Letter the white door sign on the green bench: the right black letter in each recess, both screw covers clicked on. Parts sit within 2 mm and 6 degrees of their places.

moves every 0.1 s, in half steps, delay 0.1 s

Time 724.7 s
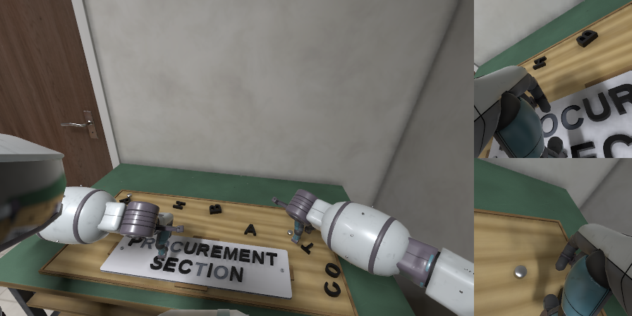C527 R575659399500600502576499564028t524525634i524592635m509554593e618584284 L440654389500600500508500400028t524476634i525408635m509446592e324593349

R515528486496508499500 L396472578500504500500e420466439
R503522497 L396472578500504500500e428470439
L396470578500504500500e439470445
R498504501 L399472575500504500500e448472449
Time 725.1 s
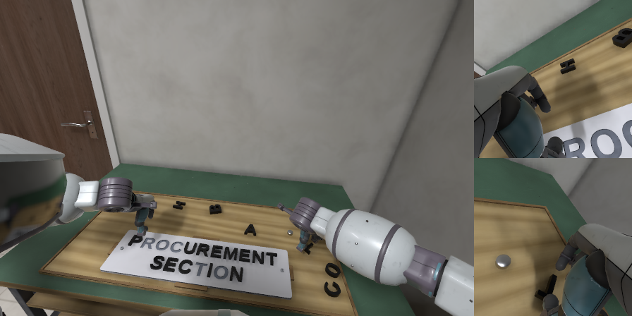C527 R578664396500600500580500560028t524525634i524592635m509554593e618585284 L418648405500600499505499400028t524476634i525408635m509446593e309586336

L405472568502504501500e457478454
L417472563502504499500e469482464
L438482547e478488475
L461492528
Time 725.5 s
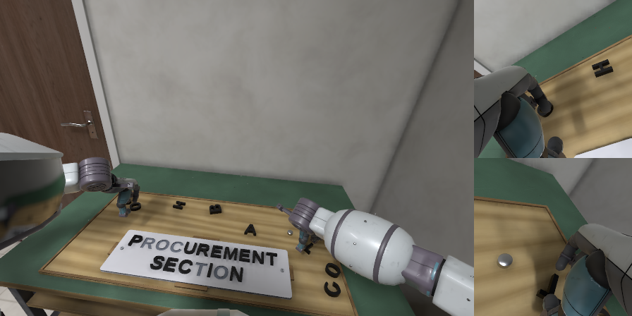C527 R577664396500600500580500560028t524525634i524592635m509554593e618585284 L399642419500600499502499400028t524476634i525408635m509446593e302582329

L483494514
L494498505
hold
hold
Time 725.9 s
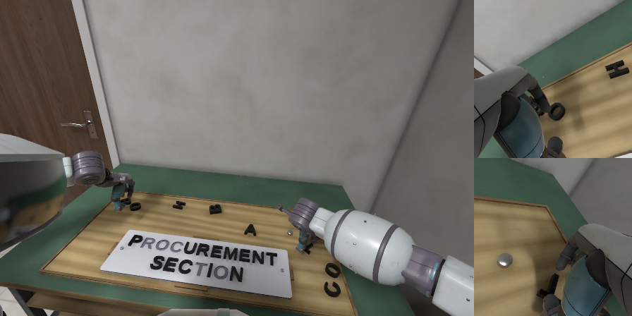C527 R577664396500600500580500560028t524525634i524592635m509554593e618585284 L396641422500600500502500400028t524476634i525408635m509446593e301582328

R504502501
R506506502500502500500
R504510499
R500512500
R500510500
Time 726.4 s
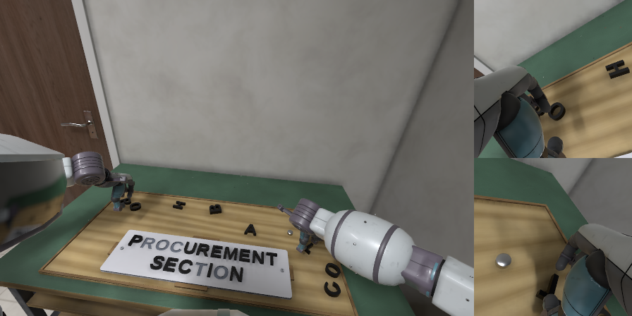C527 R578666396500600500580500559028t524525634i524592635m509554593e618585284 L396641422500600500502500400028t524476634i525408635m509446593e301582328

R500508500
hold
hold
hold
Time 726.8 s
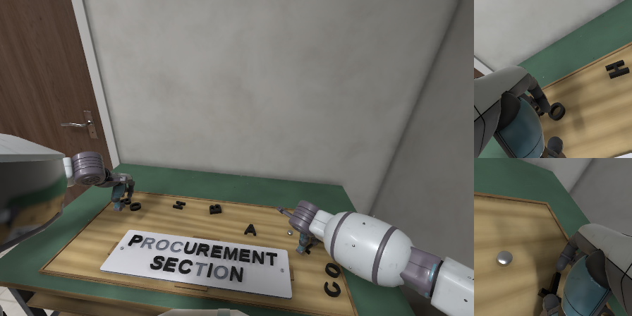C527 R578667396500600500580500559028t524525634i524592635m509554593e618585285 L396641422500600500502500400028t524476634i525408636m509446593e301582328

R500502500500498500500
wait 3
Rt500504500i501496500
Rt500506500i501495500
Ri501495500
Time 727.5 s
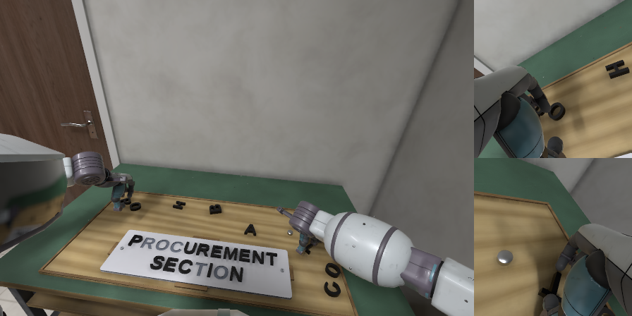C527 R578667396500600500580500560025t524527634i525590635m509554593e618585284 L396641422500600500502500400028t524476634i525408636m509446593e301582328

Rt500500499i500499499
Rt500500499i500497499m500500499
Rt500503498i500496498m500500496
Rt501505498i501495498
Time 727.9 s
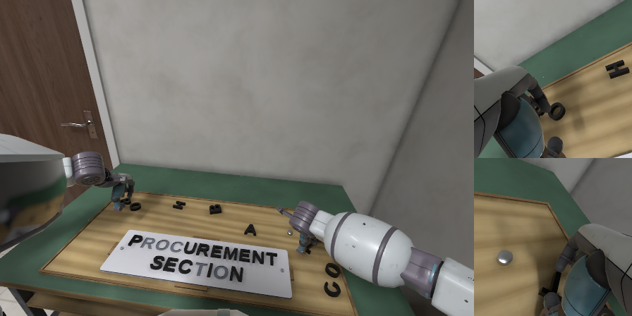C527 R578667396500600500580500560023t524527634i525588635m509554592e618585284 L396641422500600500502500400028t524476634i525408635m509446593e301582328

Rm500500496
Rt500506498i501494498m500500496
Rm500500496
Rm500500496
